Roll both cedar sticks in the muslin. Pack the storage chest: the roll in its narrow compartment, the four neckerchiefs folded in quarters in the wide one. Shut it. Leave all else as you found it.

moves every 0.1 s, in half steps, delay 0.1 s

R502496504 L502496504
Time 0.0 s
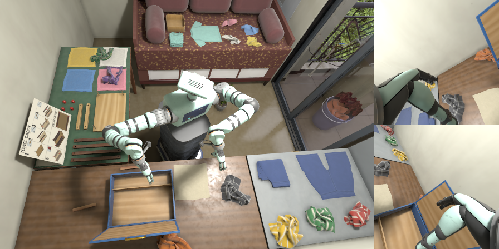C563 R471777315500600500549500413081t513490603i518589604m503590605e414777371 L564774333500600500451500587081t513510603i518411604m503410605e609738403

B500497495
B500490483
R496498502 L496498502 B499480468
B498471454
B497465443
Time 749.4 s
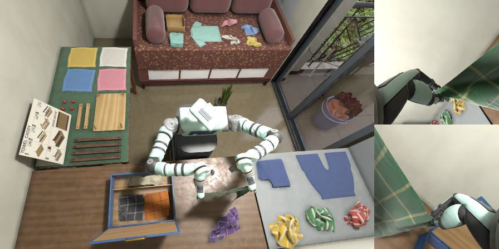C563 R545811292500600494504494400000t512539603i522539604m502539606e476798332 L615790300540591494478516596000t509466605i518459605m504457606e651766370

R504482506503490524500 L518544505514520505500
R504482506503490522500 L518544505514520505500
R506486506501492518500 L516538505512516505500
R506490506501494514500 L512530503508512504500
R502492504501494510500 L508520502506510502500
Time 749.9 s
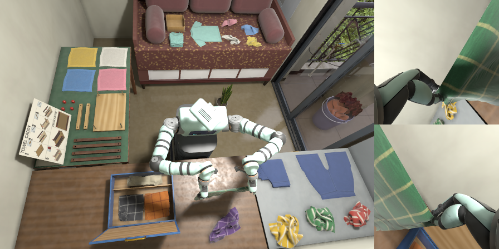C563 R545807293480598495513498401000t512539603i522539605m502539606e482790333 L620803301535594498496503600000t509466605i518459605m504457606e661775371

R500494504502496506500 L504510504504506500500
R498494504500498504500 L500504504502502500500
hold
hold
L500496502
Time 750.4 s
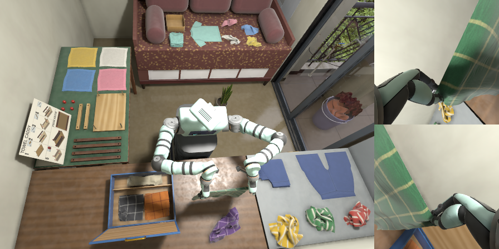C563 R546806294474596496517500401000t512539603i522539605m502539606e484789333 L621806301534594500501500600000t509466605i518459605m504457606e663777372

hold
hold
hold
hold
hold
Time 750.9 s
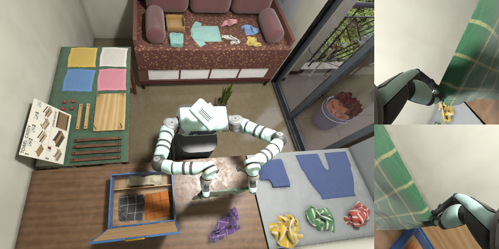C563 R546806294474596496517500401000t512539603i522539605m502539606e484789333 L621806301534594500501500600000t509466605i518459605m504457606e663777372

hold
hold
hold
hold
hold
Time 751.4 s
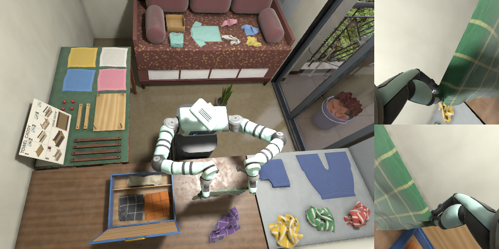C563 R546806294474596496517500401000t512539603i522539605m502539606e484789333 L621806301534594500501500600000t509466605i518459605m504457606e663777372

hold
hold
hold
hold
hold
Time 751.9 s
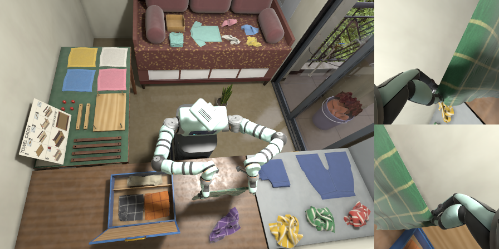C563 R546806294474596496517500401000t512539603i522539605m502539606e484789333 L621806301534594500501500600000t509466605i518459605m504457606e663777372

hold
hold
hold
R498500496502500500500e510516493 L498502496502500504500
R500502492 L499508490504498508500
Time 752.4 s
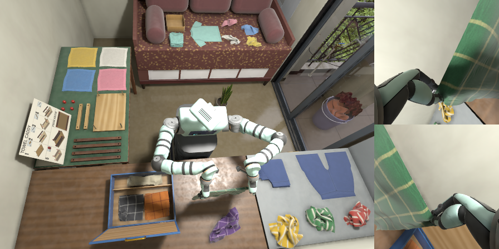C563 R546806294474596496517500401000t512539603i522539605m502539606e484789333 L621806301534594500501500600000t509466605i518459605m504457606e663777372

R503510490504500500500 L499518488505496512500
R501518490508500500500 L497528490507494512500
R498526496512500501500 L496532498510496509500
R498532508514500501500 L496536508514500505500
R497534520512500501500 L495536518512500503500
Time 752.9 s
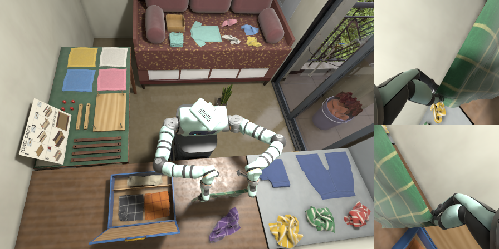C563 R546812291474596504516508402000t512539603i522539605m502539606e486793331 L621814298525596508497492600000t509466605i518459605m504457606e663780369

R497534526510500501500 L497534526510500501500
R496534530510500503500 L496532530510500501500
R496532532508500502500 L496530532510500501500
R496532532510500501500 L496530532510500501500
R494532532510500501500e490518497 L496532532510500501500
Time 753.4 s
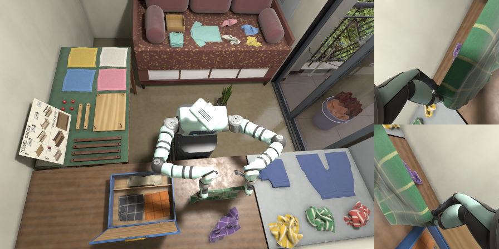C563 R546821298472595512516516403000t512539603i522539605m502539606e484795331 L620823305524596517498483599000t509466605i518459605m504456606e665782370

R494534532510500501500e494522496 L496532532510500501500
R496532532510500501500 L496530532510500501500
R496532532510500501500 L496530532510500503500
R494534532510500501500 L496532534510500503500
R496534534510500501500 L496532534510500501500
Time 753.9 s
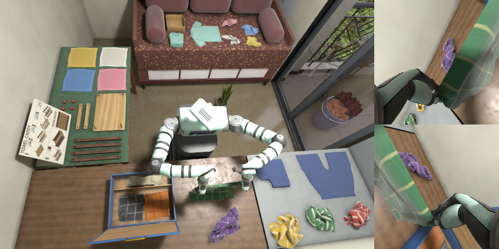C563 R545832307472594521516526405000t512539603i522539605m502540606e480799331 L619834314523594526498473596000t509466605i518459605m504456606e668784372

R496532532510500501500 L494532532510500501500
R496532532510500501500 L494530532508500500500
R496532532510500501500e498526496 L496530532508500500500
R494532534510500501500 L496530534510500501500
R494532534510500501500 L496530534510500503500
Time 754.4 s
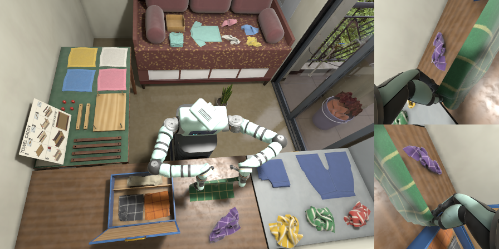C563 R544841315471591529516534407000t512539603i522539605m502540606e479802331 L618843322523591533498466594000t509466605i518459605m504456606e669786372

R494528536510500501500 L496526536510500503500
R496526538510500501500 L496524538510500501500
R496526538510500501500 L494524538510500501500
R494526540510500503500 L494524540510500501500
R494526540510502503500 L496524540510500501500
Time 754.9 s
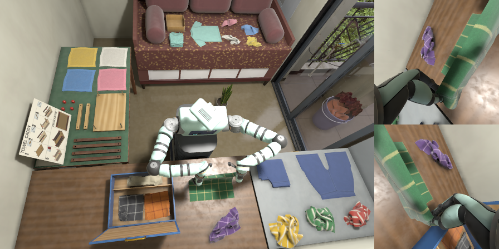C563 R543850325470588537516543411000t512539603i522539605m502540606e477805331 L617851332522588542499458591000t509466605i518459605m504456606e671788373

R496524538510500501500e498522498 L496522538510500501500
R496526538510500501500e498528498 L496522538510500503500
R496526540510500501500 L496524540510500503500
R496526540510500501500 L496524540510498501500
R494524538510500501500 L496524538510498501500
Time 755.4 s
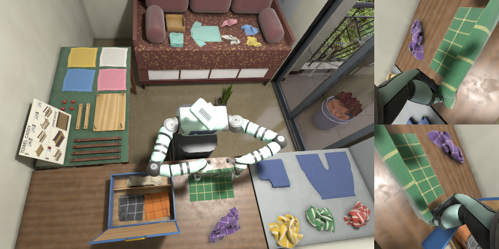C563 R542859337469584546515552416000t512539603i522539605m502540606e477811330 L616859344521584550499449586000t509466605i518459605m504456607e672791374

R496520532508500500500 L496518532508500500500
R497516526506500500500 L497514526506500500500
R497510520504500500500 L497510520506500500500
R497506514504500500500 L497504512
L498500506
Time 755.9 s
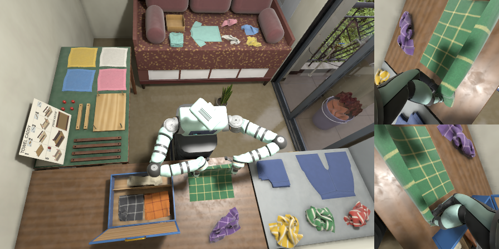C563 R541864344469580551514557419000t512539603i522539605m502540606e477813330 L616864351521580556499443582000t509466605i518459605m504456607e673793373

hold
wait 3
R498498502 L498496502
R496498502 L496496502
hold
hold
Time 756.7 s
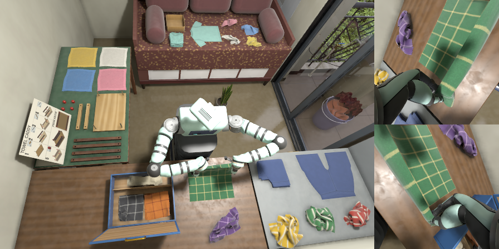C563 R541864344469580551514557419000t512539603i522539605m502540606e477813330 L615864351521580556499443582000t509466605i518459605m504456607e672793373

hold
R498494492498500500500 L498494492
R499492482496500500500 L499492482498500500500
R502490472494500500500e498508500 L500490470494500500500
R502490464494500500500 L500488464492500500500
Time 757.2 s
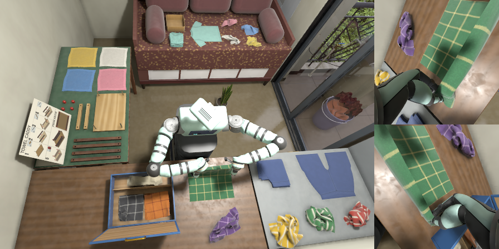C563 R541863341469581550514556418000t512539603i522539605m502540606e476813330 L615863348521581555499444583000t509466605i518459605m504456607e672793372

R500492460494500500500 L500490460492500500500
R500496460492500500500 L500496460494500500500
R502502460492500500500 L500502460494500500500
R502506460492500498500 L500506460492502500500
R500508460492498498500e500530500 L502508460492500500500
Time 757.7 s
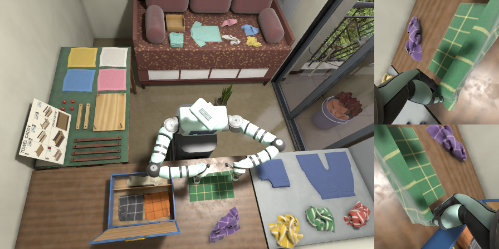C563 R542863328470584544514550415000t512539603i522539605m502540606e477816330 L615863335521584549499450586000t509466605i518459605m504456607e669794369

R500510462492498500500e502530500 L502508462492500498500
R500512462492500500500e504528500 L500510462492500498500
R500514464492500500500 L500514464492500500500
R500518466492500500500 L502520466490500499500
R500522468490500499500 L502522468490500499500
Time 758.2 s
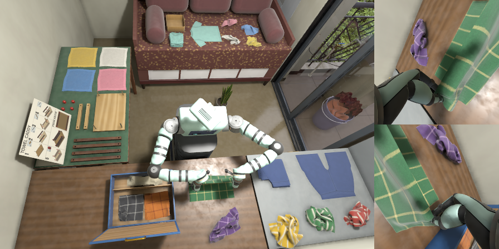C563 R542867318470587539515545412000t512539603i522539605m502540606e477821330 L616867325522587544498455589000t509466605i518459605m504456607e668797365

R502526472490500497500 L500526472492500500500
R501528474490500497500 L500526472490500499500
R499530474492500500500 L501528474490500499500
R499530476492500500500e506544506 L501530476492500500500
R501534480492500500500 L499534480494502500500
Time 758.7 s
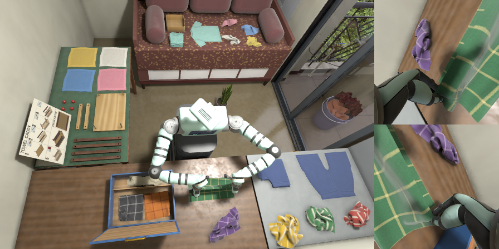C563 R542876309471590533515538409000t512539603i522539605m502540606e478830331 L616876316522590538498462592000t509466605i518459605m504456606e666803362

R499536482494500500500 L499536482494502500500
R499536482496498498500 L501536482494500500500
R499534482496498500500 L501534482
R501528484496500500500 L501528484
R501522488 L501522488498500500500
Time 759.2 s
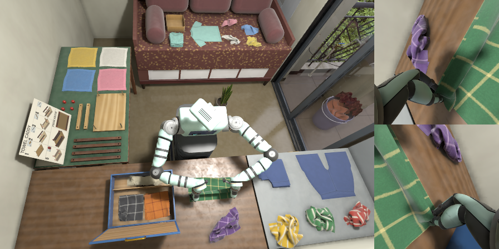C563 R543886303471591529516535408000t512539603i522539605m502540606e480839333 L617886310522591535498465594000t509466605i518459605m504456606e664810358

R500514492 L501514490
R500506496 L500506494
L500500498
R498498502
hold
hold
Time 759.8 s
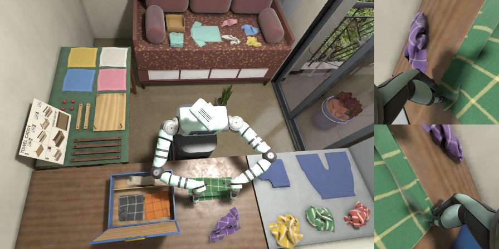C563 R543890301471591529516534407000t512539603i522539605m502540606e481842334 L617889308522591534498466594000t509466605i518459605m504456606e663813357

hold
R500490506502500500500 L500486504502500500500
R499480510504500500500 L500476508504500500500
R497470514506500500500 L499464510506500500500
R497466518508500500500 L499456514508500500500
R497462522510500501500 L499452518508500500500
